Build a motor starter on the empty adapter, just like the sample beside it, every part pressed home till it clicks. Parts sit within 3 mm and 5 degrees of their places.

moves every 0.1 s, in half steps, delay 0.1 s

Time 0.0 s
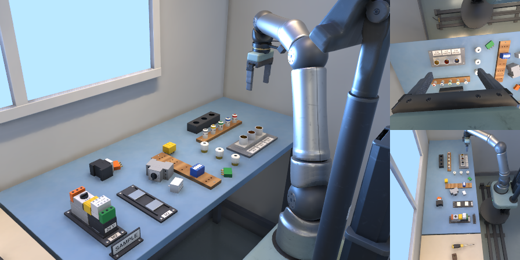C526 R562606569500600500435500424110e576555480

hold
R500504500
R500516500e500516500
R500530500e500534500
R500542500e500542500
R500552500e500540500
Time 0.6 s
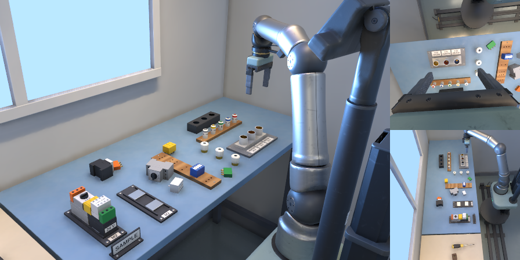C526 R562612569500600500435500424110e576561480

R500548500e500540500
R500542500e500540500
R500538500e500540500
R500538500e500540500
R500540500e500540500
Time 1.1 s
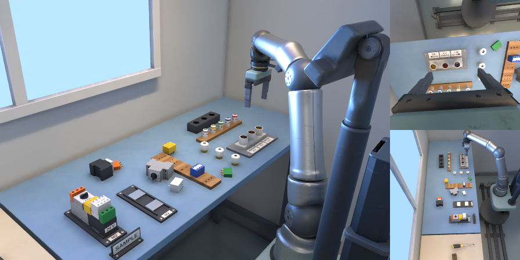C526 R562624569500600500435500424110e576572480

R500540500e500540500
R500538500e500540500
R500532500e500540500
R500518500e500532500
hold
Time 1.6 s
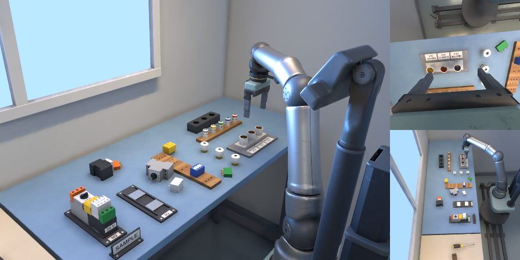C526 R562633569500600500435500424110e576582480

hold
hold
hold
hold
R488498495498504501474
R469494490497510502500
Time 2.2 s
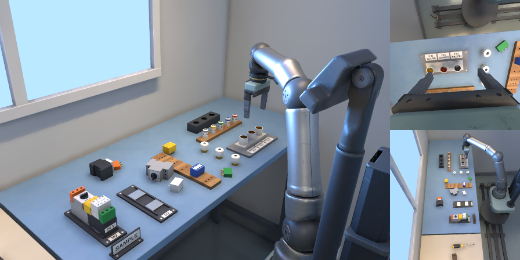C526 R562633569500600500435500424110e576582480

R442498482492518507500
R419504474489526509500
R406508470486532508500
R399512467483534507500
R397514468483534507500
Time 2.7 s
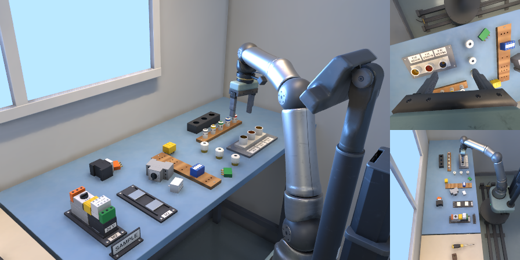C526 R542634562493599491420489442084e571584481

R396514466483534507500
R398516465483532507500
R396518466481532506500
R396518466480534504500
R397518468480534504500
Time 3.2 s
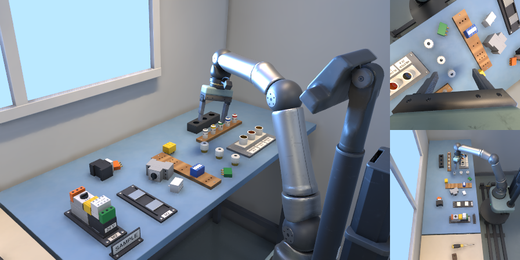C526 R513638553483596478407477473084e563587485

R396518466481532504500
R397518468480530502500
R399518467478530501500
R399520467478532501500
R396522466477532499500
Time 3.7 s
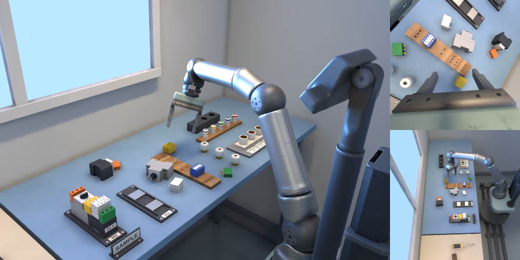C526 R485643544473590466404474507084e552592490

R396522466477530499500
R396522466477528499500
R396520466476528497500
R396522466473528497500
R398524465473528497500
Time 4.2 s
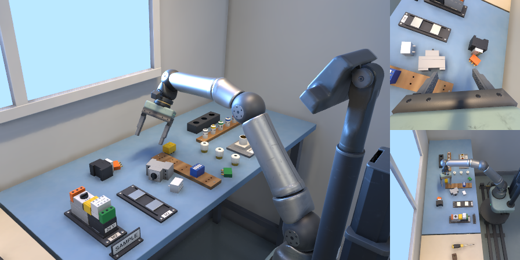C526 R456649534464582455410482539084e538602495

R401526466475526496500
R405526468476524495500
R421524473479520496500
R437520478485516497500
R460516486490510499500
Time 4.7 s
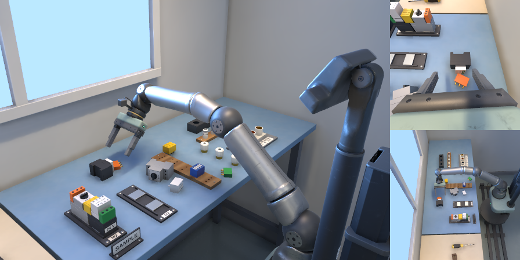C526 R431656525457573446420497560084e525615498

R477512492494506501500
R491506496
R497502499500500500500
R500500500
hold
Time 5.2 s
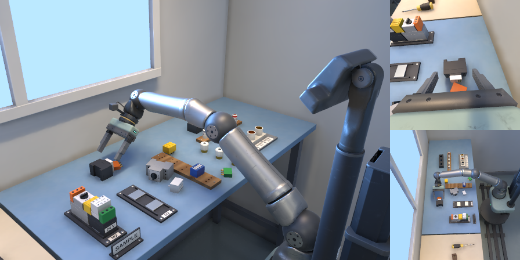C526 R426658524455571445423500563084e523617499

hold
hold
R499508498
R496518493
R491534489
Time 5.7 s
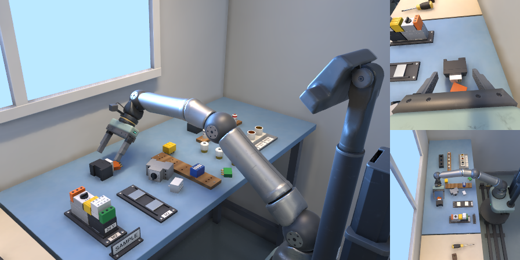C526 R426660523455571445423500563084e523617498

R488542486
R489542488
R491534489
R495526491
R496518493
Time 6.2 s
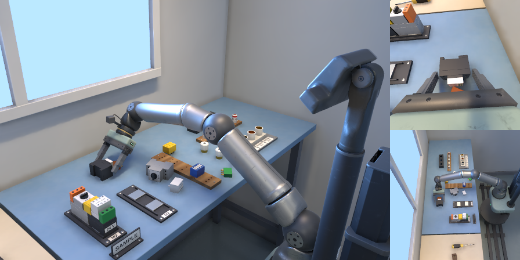C526 R424670520455571445423500563084e522618498

hold
hold
R500500500500500500474
hold
hold
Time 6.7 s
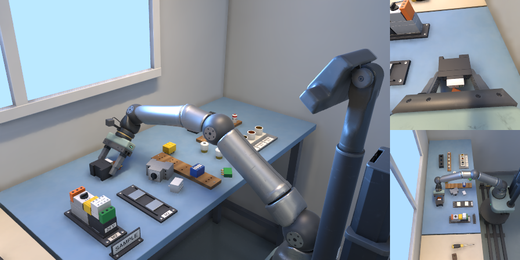C526 R423671519455571445423500563068e521618498

hold
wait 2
R500486500
R503470498502496503500
R510456490509488511500
R516452484513480516500
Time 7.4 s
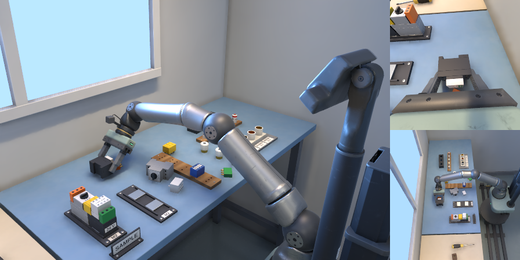C526 R424666518455571446420495560068e523615497

R519456480515476519500
R521468479516474521500
R522474478516472521500
R522480478516472521500
R521484479516474521500
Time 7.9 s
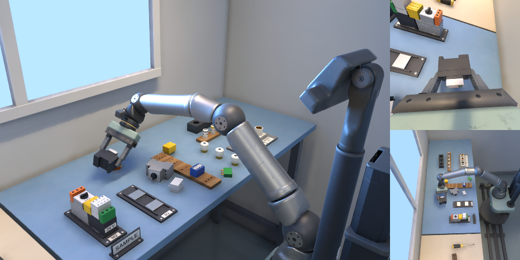C526 R430657513455571445411471536068e530606493

R521484479516474521500
R521486479518474520500
R521488479518474520500
R522488478515474519500
R522490478515474519500
